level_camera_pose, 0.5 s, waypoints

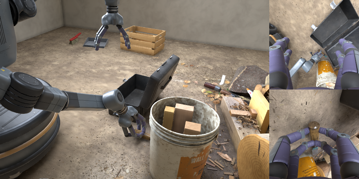R 61 777 965, 52 84 15, 44 -41 80, 24, tips 22 -21 174, 22 22 174, -22 7 169, -22 -6 170. L -106 390 1223, 0 100 0, 96 0 28, 151, tips 22 88 176, 22 -88 176, -22 -88 176, -22 88 176. Camera 814, 2 47 88, 100 -4 0
R515694491552584515544459580024t500500500i500500500m500500500r500500500 L474598556500600500596500528151t500500500i500500500m500500500r500500500

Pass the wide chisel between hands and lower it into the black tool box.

R501695499551585515544459580010t500523490i500463483m500481490r500519490
